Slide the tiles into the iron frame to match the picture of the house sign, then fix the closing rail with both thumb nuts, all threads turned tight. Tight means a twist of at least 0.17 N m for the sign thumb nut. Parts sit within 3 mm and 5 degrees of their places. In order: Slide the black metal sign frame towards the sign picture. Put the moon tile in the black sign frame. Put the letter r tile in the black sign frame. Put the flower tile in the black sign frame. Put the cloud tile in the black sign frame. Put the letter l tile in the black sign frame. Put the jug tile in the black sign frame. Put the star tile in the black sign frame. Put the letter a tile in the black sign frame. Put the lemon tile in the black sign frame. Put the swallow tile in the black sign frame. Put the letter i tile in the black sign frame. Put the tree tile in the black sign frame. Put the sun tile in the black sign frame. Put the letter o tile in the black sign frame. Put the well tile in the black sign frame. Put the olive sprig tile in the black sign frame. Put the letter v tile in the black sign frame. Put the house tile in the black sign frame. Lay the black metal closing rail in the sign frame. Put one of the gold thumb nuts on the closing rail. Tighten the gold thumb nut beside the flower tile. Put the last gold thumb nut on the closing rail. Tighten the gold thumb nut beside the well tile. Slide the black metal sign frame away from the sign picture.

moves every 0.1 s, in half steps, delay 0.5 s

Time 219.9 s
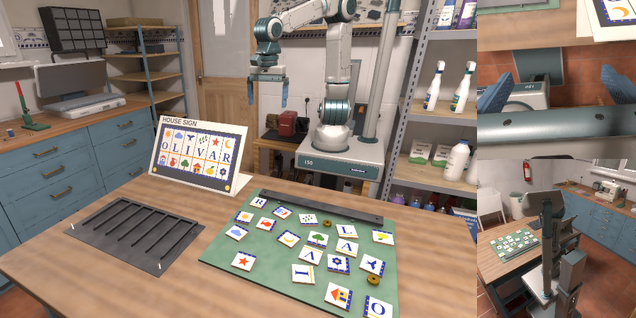C525 R523557472500600500410500544110e594482521

hold
R500494500
R500482500e500482500
R500464500e500464500
R500450500e500452500
R500444500e501454503
R500448500e501456503
R500454500e500456500
R500460500e501456498
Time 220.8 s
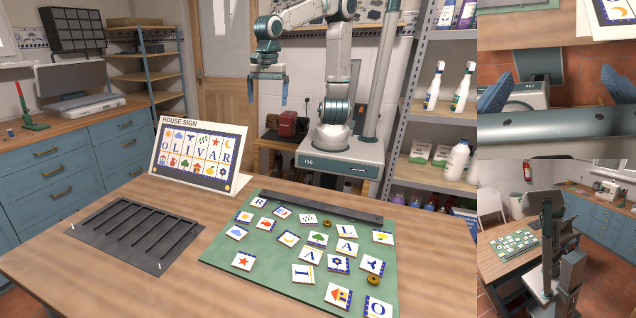C525 R523552472500600500410500544110e594478521

R500468500e499456497
R500482500e499468497
hold
hold
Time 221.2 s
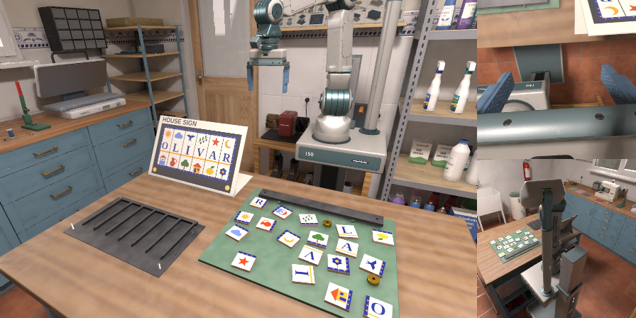C525 R523543472500600500410500544110e594469521

hold
hold
hold
B499500498
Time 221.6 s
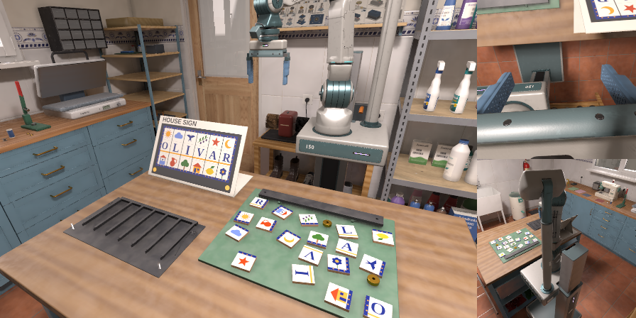C525 R523539472500600500410500544110e594463521

B498500493
B495500484
B492500473
R499500502 B488500462
B486501454
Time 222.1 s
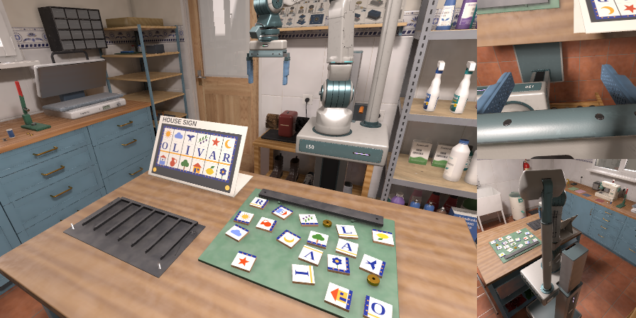C525 R523539472500600500410500544110e594463521

B483501446
B481501439
B479501432
R501498503 B477502426
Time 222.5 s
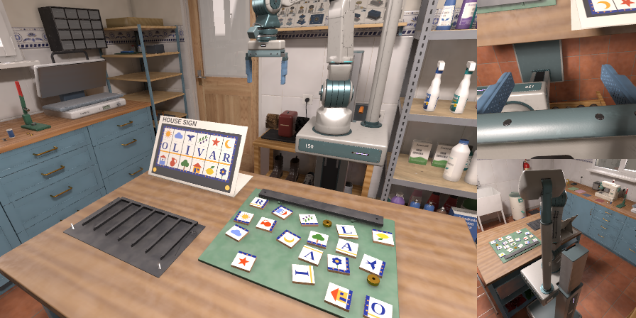C525 R521539480500600500413500550110e594463524

B475502421
B474502417
B473502414
R500500500 B472502411
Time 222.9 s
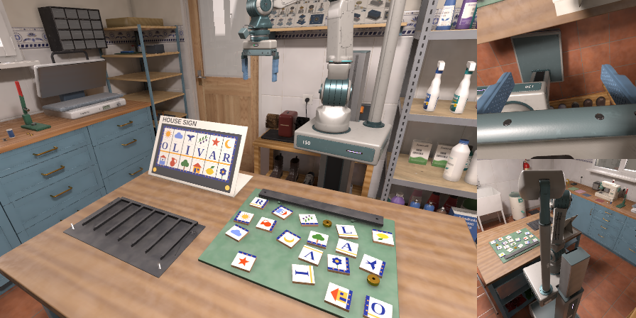C525 R518539498500600500421500562110e597463533

B472502411
B472503411
B472503412
B473502415
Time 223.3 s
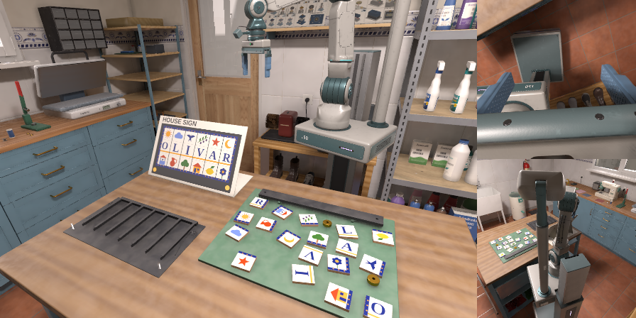C525 R518538527500600500437500577110e603463543

B475502420
B476502423
B477502427
R500500500 B479502435
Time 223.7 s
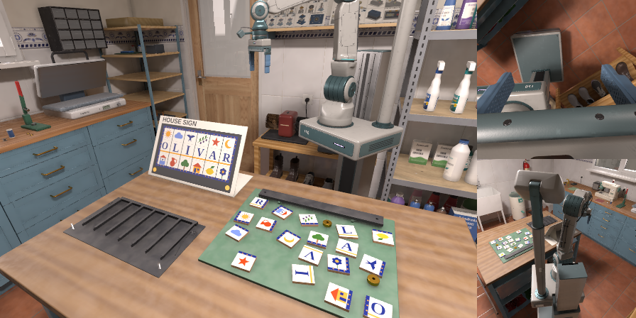C525 R527539562501600500461500592110e613463553

B482502443
B484501451
B487501460
B490501468
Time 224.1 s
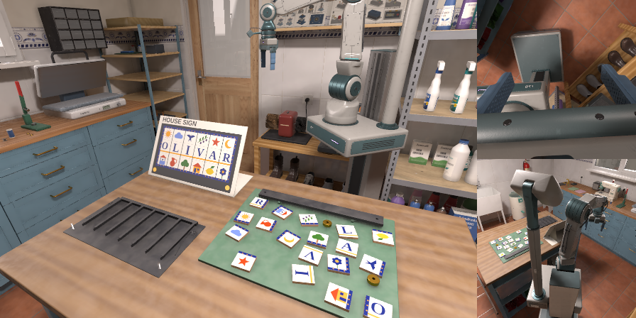C525 R539539584500600500479500598110e623463560

R499500497 B493501476
B496501485
B500501492
B510501490
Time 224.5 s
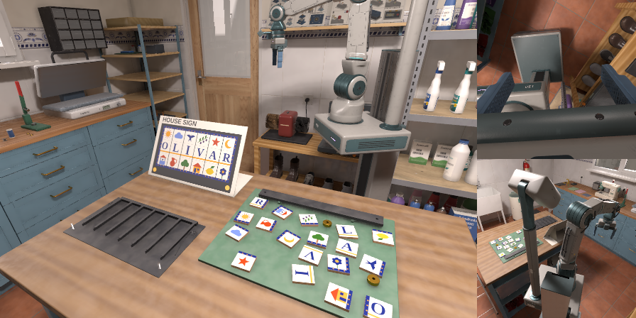C525 R553539601500600500496500600110e630463563

B523500480
B537499466
B549498452
B559497445
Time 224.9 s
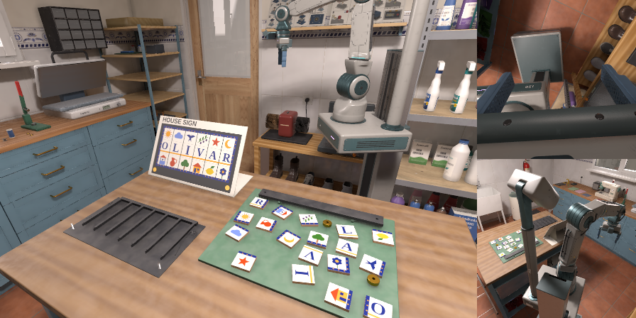C525 R558539605500600500501500600110e632463563

R499500502 B565497440
B568496438
B567496439
B563496442
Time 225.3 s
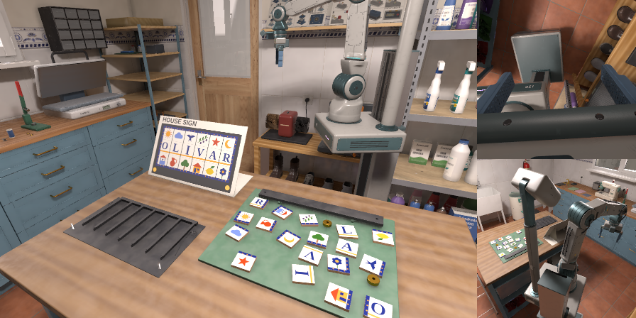C525 R548538612500600500508500600110e620463565

B556497450
B546497460
B534498471
B520499483
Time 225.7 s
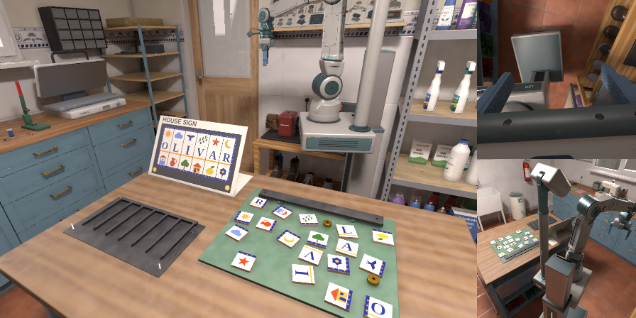C525 R534539627500600500521500598110e595463571

R501498498 B508499497
B502499507
B502499516
B505499524
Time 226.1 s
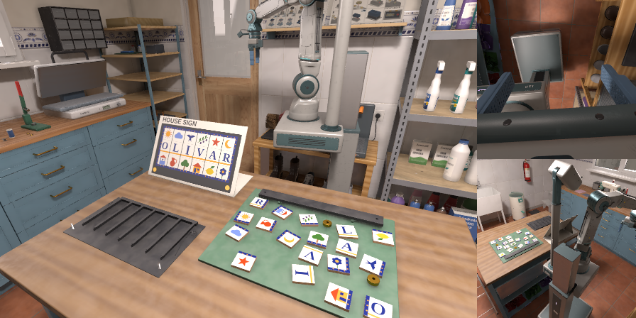C525 R523539643501600500534500594110e578463579

R498502499 B507499532
B510499539
B512499546
B513500553
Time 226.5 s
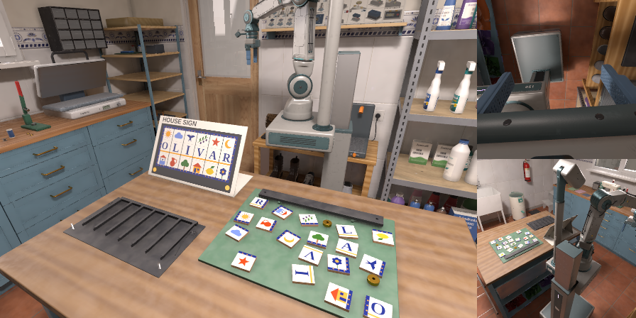C525 R520538645500600500535500594110e576463579

B515500560
B516500567
R498500499 B518500572
B519501579
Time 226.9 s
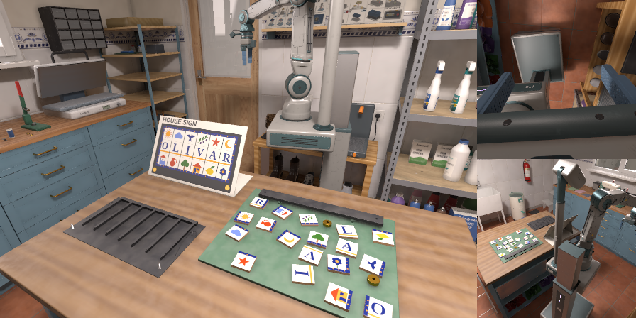C525 R509539638500600500525500597110e571463579

B521501583
B521501588
B522501591
R501498498 B523501595
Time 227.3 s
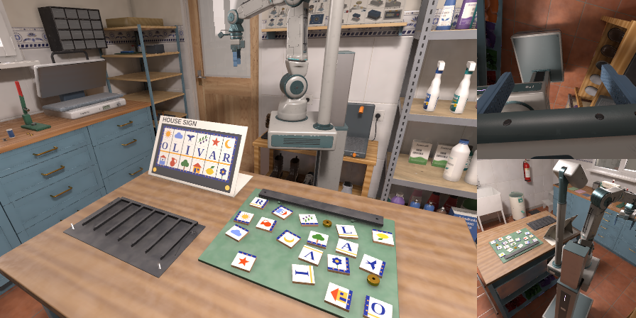C525 R494539628500600500511500599110e564463578

B524502596
B524502598
B523502598
B523502597
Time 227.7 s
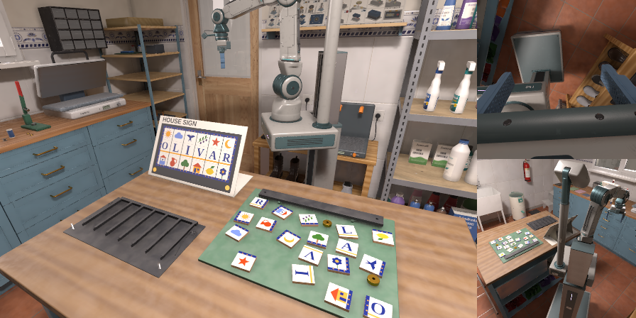C525 R473539605500600500486500599110e554463574

B523502596
B523502594
B523502591
B522502587
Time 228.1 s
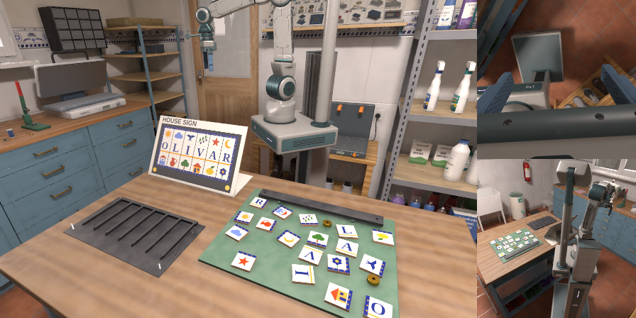C525 R460538581500600500465500594110e544463568

B521502583
B519502578
B518502572
B517502565
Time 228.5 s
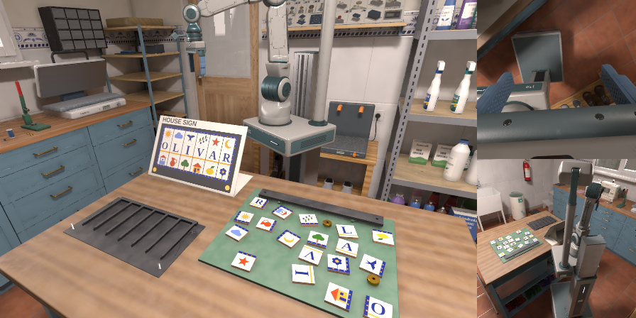C525 R452538551500600500442500582110e537463559

R499500502 B515501558
B513501551
B511501544
B510501537
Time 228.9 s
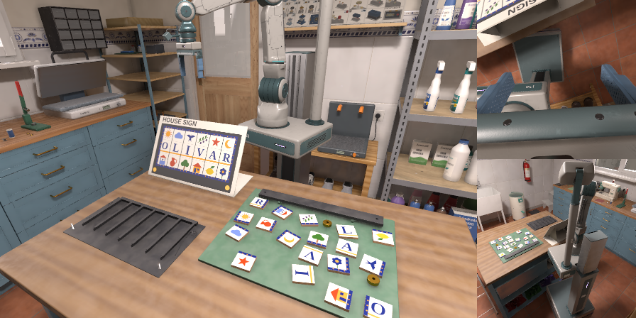C525 R452538523500600500426500567110e532463551

B508501528
B506501520
R499500502 B503501512
hold
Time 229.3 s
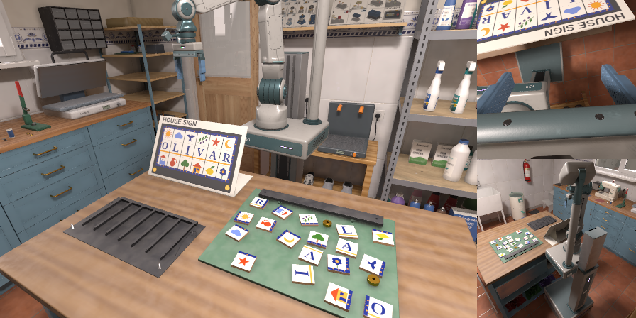C525 R455538502500600500415500553110e530463544

R499500502
hold
hold
B500500500
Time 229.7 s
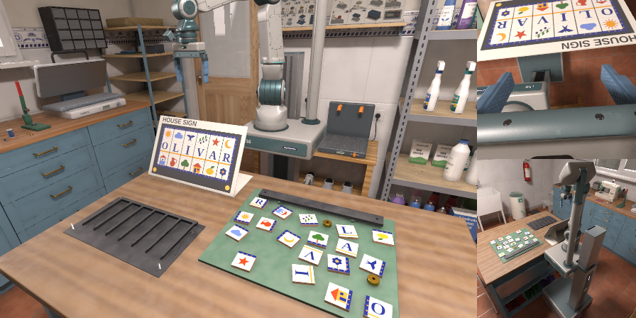C525 R457538495500600500412500548110e529463541

R498500499
R496498494502500501500
R488496486503500503500
R482492475504500506500
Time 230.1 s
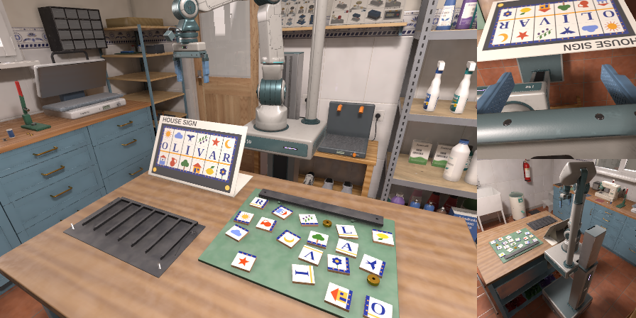C525 R457538495500600500412500548110e529463541

R474490463505500509500
R468490452505500509500
R462492441507500509500
R457496432509498510500e474510426
R453502420508498512500e468516422
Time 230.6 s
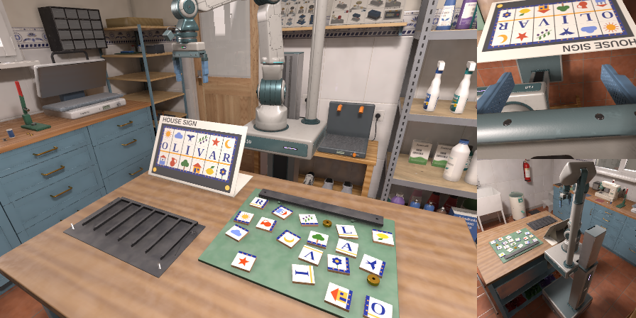C525 R456538493499600502412498548110e529463538

R448510411508498512500e462522415
R448520400507496509500e456530408
R449532394506494507500e450538408
R450544392504494506500e444546410
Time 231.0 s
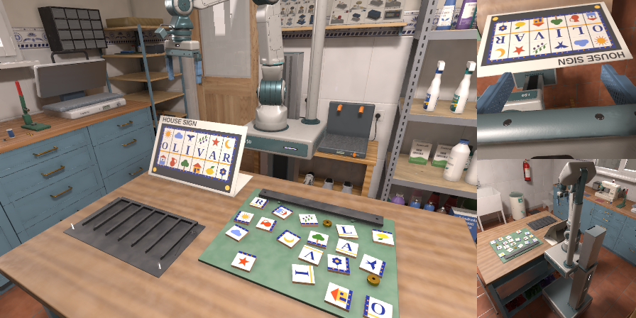C525 R448536481492599507412490547110e525464525

R450556390502496505500e439556412
R453570389501496503500e435564417
R456582393500496500500e431570421
R459590401497496497500e430576430
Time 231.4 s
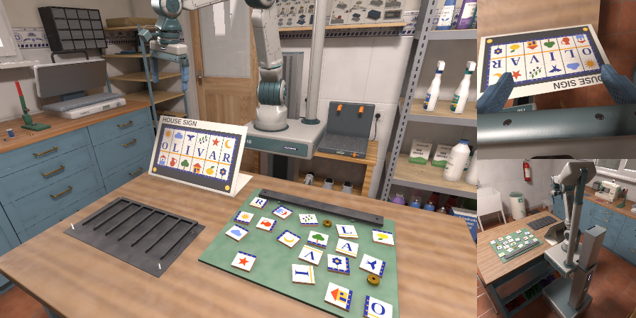C525 R440538464486598511412482544110e516470507

R462594408495496496500e432580439
R466598416494498493500e433584448
R471600425492500492500e435584458
R474598437491502490500e440584466
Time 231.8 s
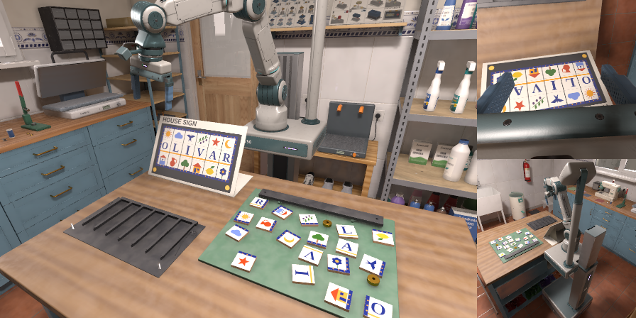C525 R429552439483598513411479541110e504483489

R477592447490502492500e445580475
R479584457490504492500e451574482
R482576464490504492500e458568487
R486566472490504492500e464558492
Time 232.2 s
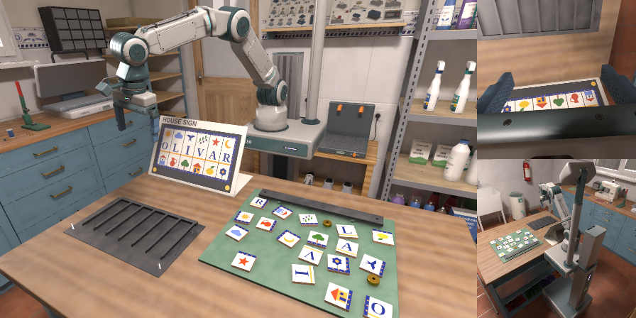C525 R422572422488599510410485540110e490500478

R490556478492504492500
R491544485494504493500
R493532491495504496500
R496518494496502498500
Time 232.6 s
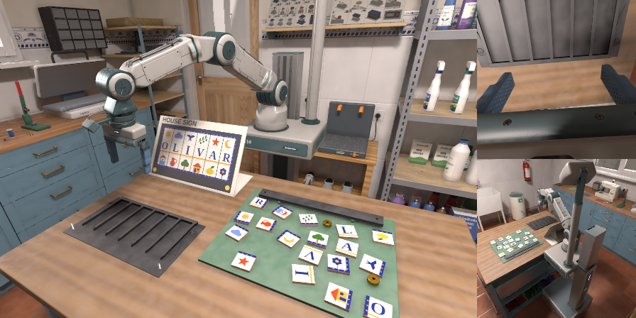C525 R418589413495600505410493543110e480516473

hold
R500502500
hold
hold
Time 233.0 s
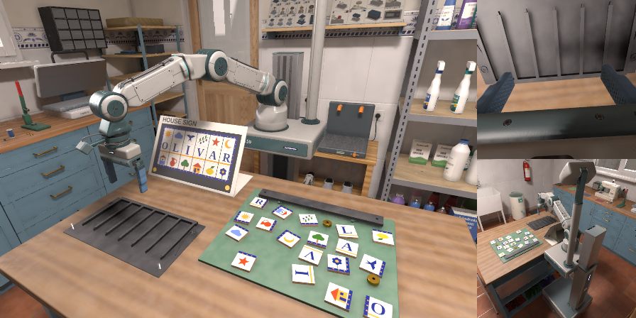C525 R416598409499600501411499545110e475525472

hold
R500516500500500500460
R500536500498500499460
R500572500499500497460
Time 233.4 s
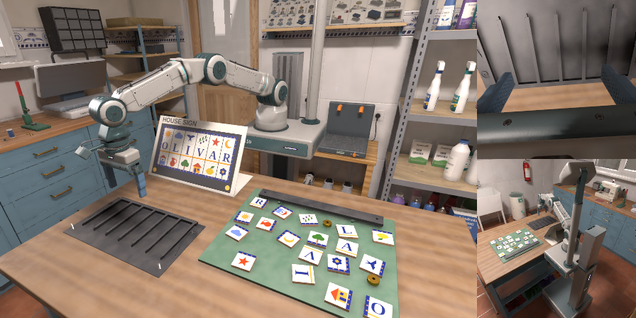C525 R416600409500600500411500546110e475525472

R498594499501500498465
R500604500
R500592500
R499566502
R500544500
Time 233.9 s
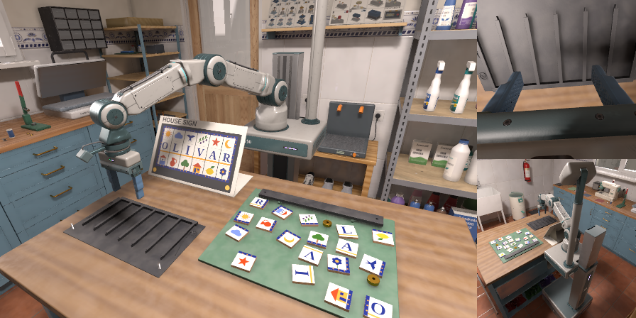C525 R416605409500600500411500546070e474528472

R498524499
R500514500
hold
hold
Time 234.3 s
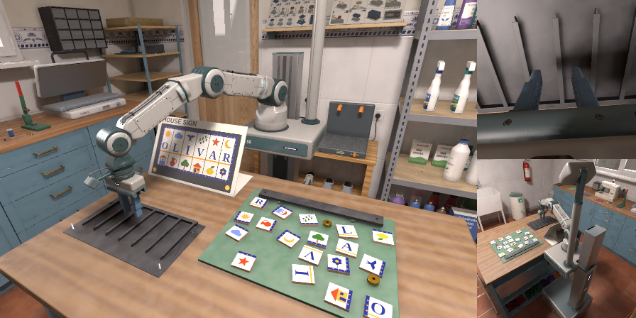C525 R416624409501600500411500546036e472538470

hold
R500500500
R499504502
R497508503
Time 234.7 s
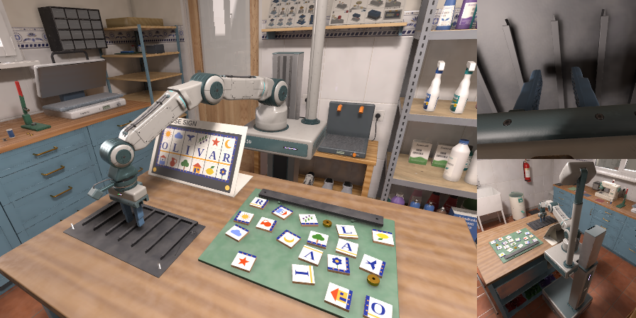C525 R416629409501600500411500546036e472541469

R497510503
R497512501
R499512502
R500514500
R500510500
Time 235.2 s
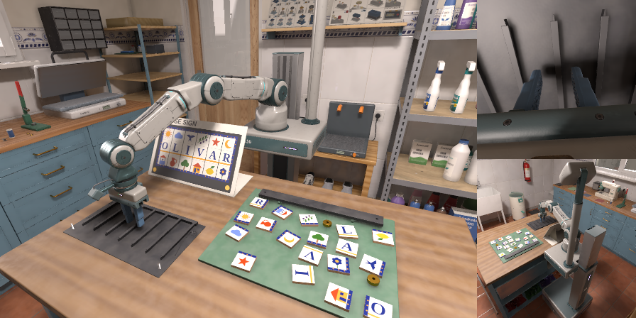C525 R416629409501600500411500546036e472541469

R500506500
hold
hold
R500500500499500502464
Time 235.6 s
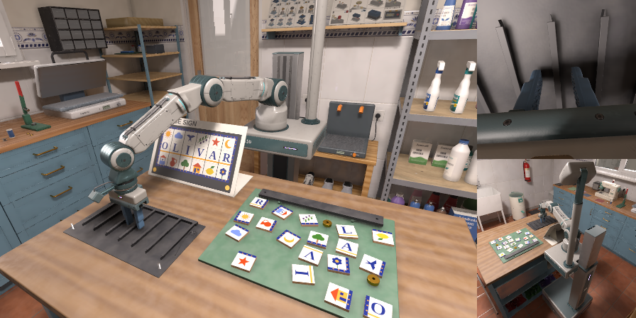C525 R415632409501600500411500546036e471543469

hold
hold
hold
hold
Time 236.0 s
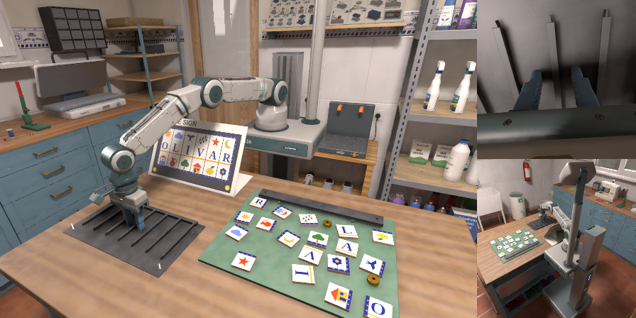C525 R415633409501600500411500546036e471543469

hold
hold
hold
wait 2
R501498503
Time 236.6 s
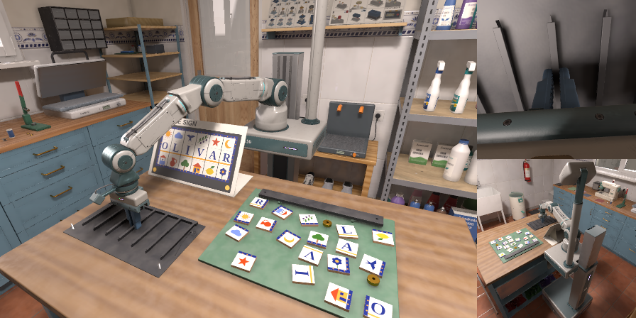C525 R415633409500600500411500546008e472542469

R503498508
R510498517
R516498530
R522498542501500498500
R524498547
R525498549
R527498550
R526498548
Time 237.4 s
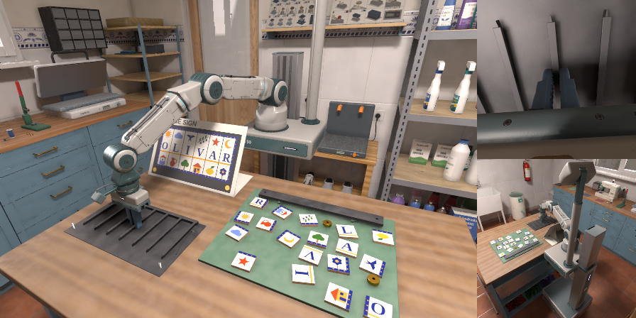C525 R416633411499600499411500546008e472537470

R526498548
R525498549
R527498550
R527498550
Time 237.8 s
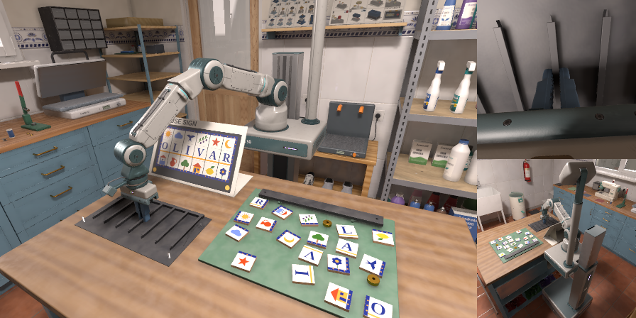C525 R421633421499600499411500546008e473527474

R526498548
R525498545
R520498541
R517498533
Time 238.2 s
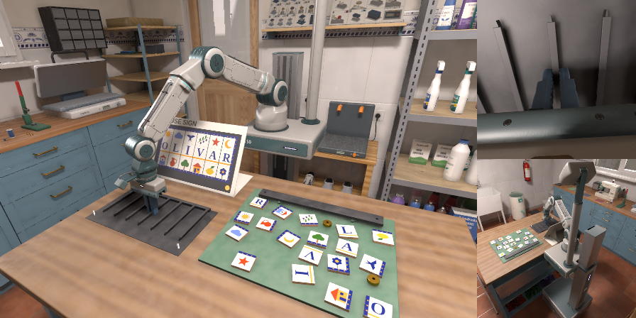C525 R426633430499600498411500546008e474518477

R512498524
hold
R505498509
hold
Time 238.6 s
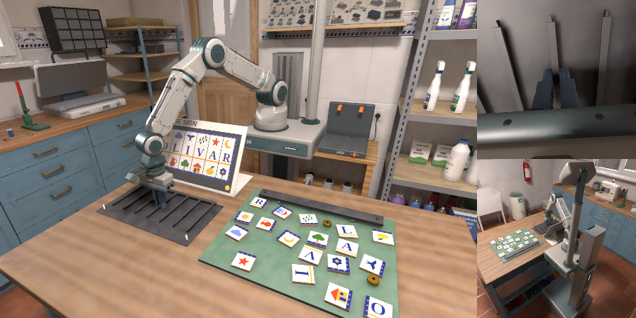C525 R430633437500600499411500546008e475512480

hold
R500498500500500500500
hold
hold
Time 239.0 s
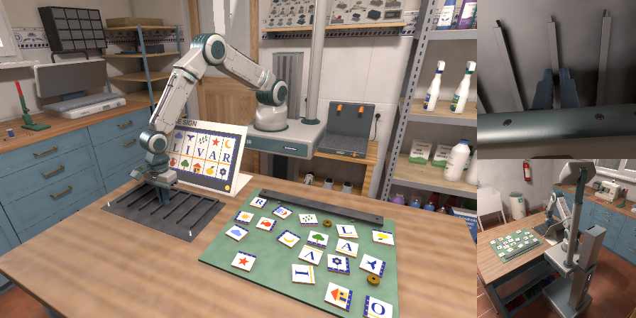C525 R430633439500600499411500546008e475511481

hold
R502498501500500500540
R502498501500500500540
R500500500500500500540
R500500500500500500511
hold
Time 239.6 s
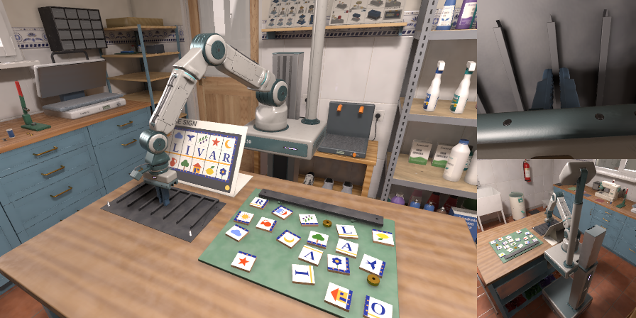C525 R430633439500600499411500546008e475511481

hold
hold
hold
hold
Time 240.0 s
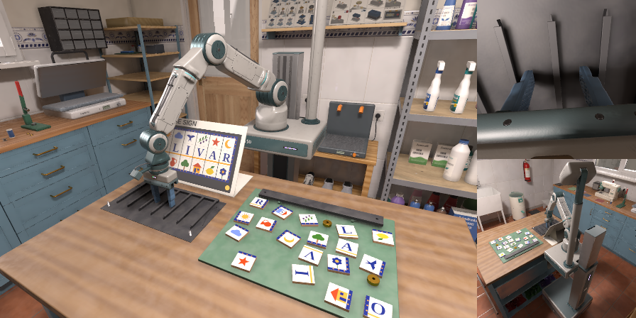C525 R430633439500600499411500546058e475511481

hold
R499494502
R500482504503500499500
R503462503
R510442498
R524436488500502500500
R549450475500504500500
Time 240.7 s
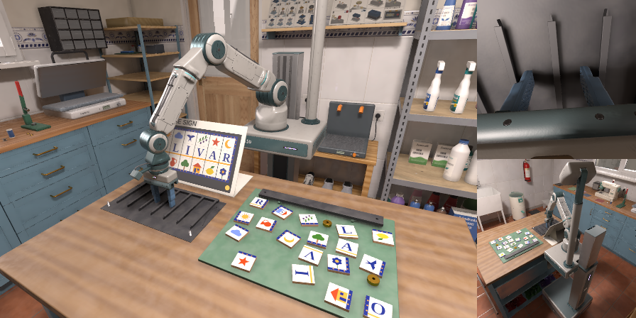C525 R430632439500600499411500546058e475511481

R575470460500506500500
R600486447500508500500
R614496439500510500500
R619500437501510498500
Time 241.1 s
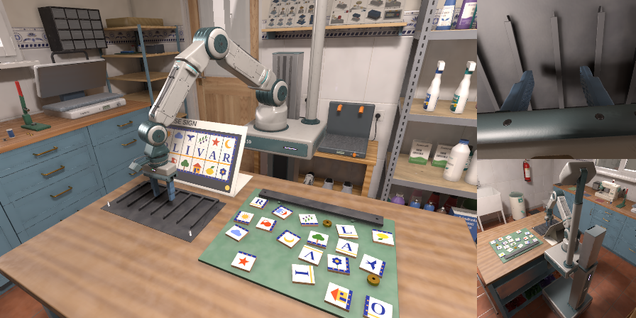C525 R434621438500600500411500546058e479504483

R619502437501510498500
R617500438500510500500
R619500439500510500500
R619498437500510500500
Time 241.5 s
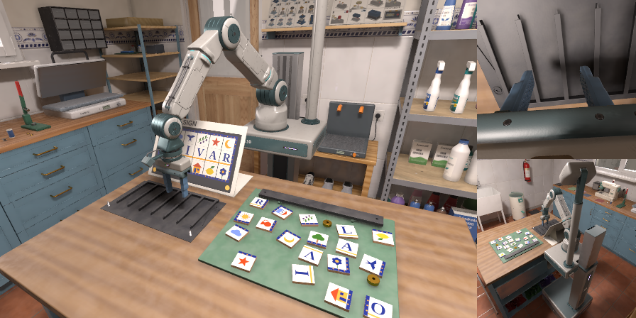C525 R454618428500600499414500552058e491499479

R619500437500510500500
R618500436500510500500
R619500437501510498500
R619500437499510497500
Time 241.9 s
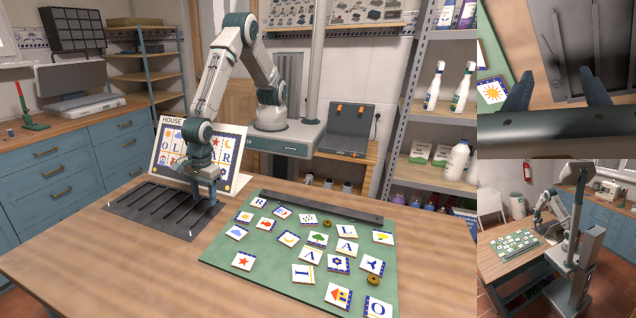C525 R475619417500600500418500557058e505498471

R619500439498510499500
R616500440500510500500
R608504443500508500500
R586512454500508500500
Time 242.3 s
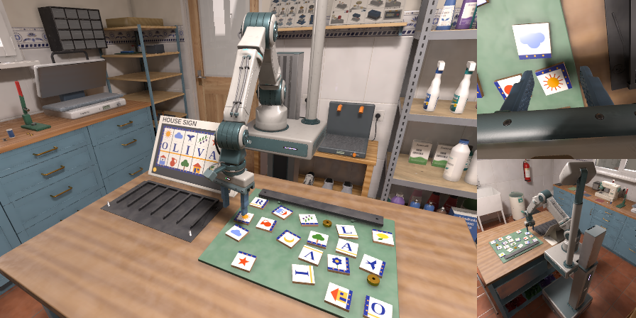C525 R499618405500600500422500563058e519499465

R561520467
R534526482
R514528493498502499500
R503522499
